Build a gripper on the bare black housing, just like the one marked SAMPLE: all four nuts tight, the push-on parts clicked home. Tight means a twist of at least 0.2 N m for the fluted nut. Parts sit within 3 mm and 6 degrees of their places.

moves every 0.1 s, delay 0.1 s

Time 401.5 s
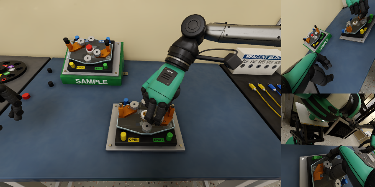C543 R514573304499600497433497425018t514531624i524563625m506564624r490543556l478541551e599514286 L425565294500600500458500409021t515472625i524435626m506436626r490460566l478461560e374555209 E484532

R499500500
hold
hold
R500500500500498500500t504519494i498490497m499491497
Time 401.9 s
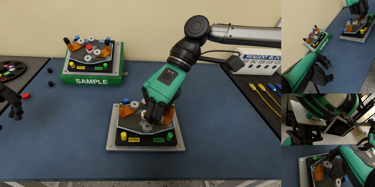C543 R514573304499600497431497427018t514531624i524563625m506564624r490543556l478541551e600515285 L425565294500600500458500409021t515472625i524435626m506436626r490460566l478461560e374555209 E484532

R500500500500495500500t501507498i499497499m500497499
R500499500500490500500t500499500i500501500m500501500
R500499500500482500500t500499500i500501500
R500499500500465500500t500498500i500501500m500502500
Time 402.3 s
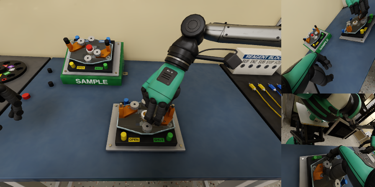C543 R514573304499600497439497421021t515529624i524565625m506566625r490543556l478541551e599515286 L425565294500600500458500409021t515472625i524435626m506436626r490460566l478461560e374555209 E484532

R499499500500448500500t499498500i500502500m500502500e458495528
R498499500500439500500t499498500i500503500m500503500e451493528
R498500500500437500500t500498500i500502500m500502500e452493523
R499500500500437499500t500498500r500499504l500500502
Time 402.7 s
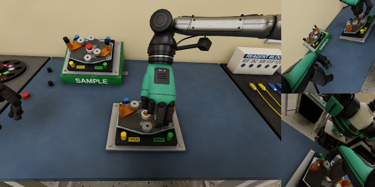C543 R514572304500600497506497400026t514526624i524568625m506568625r490543556l478541551e585512295 L425565294500600500458500409021t515472625i524435626m506436626r490460566l478461560e374554209 E484532

R500500499500436499500i500501500l500499503e463494512
R500499499501436500500r500498507l501498506e467485505
R500499499501441500500i500501500l500499504e476479499
R500499499501462499500r500500503l500500503
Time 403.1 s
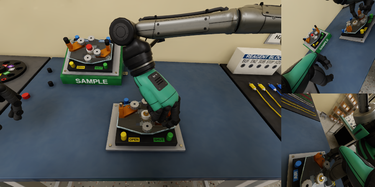C543 R514573304502600498582497442028t514525624i524569625m506569625r490541562l479540555e570509301 L425565294500600500458500409021t515472625i524435626m506436626r490460566l478461560e374554209 E484532

R500499500500484499500r500500502l500500502
Rr500500502
hold
Rt501502500i500498500m500498500r500500502l501499502
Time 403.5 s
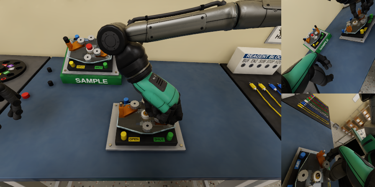C543 R514572304503600498593496463029t514525624i524569625m506569625r490541565l478540558e567506300 L425564294500600500458500409021t515472625i524435626m506436626r490460566l478461560e374554209 E484532

R500500499500501500500t501504500i500496500m500496500
R501500499500503500500i500496500
R501500500500505500500t500499500i499500500m500501500
R501500500500507500500t501510498i499496499m500496499r500500499l500501499
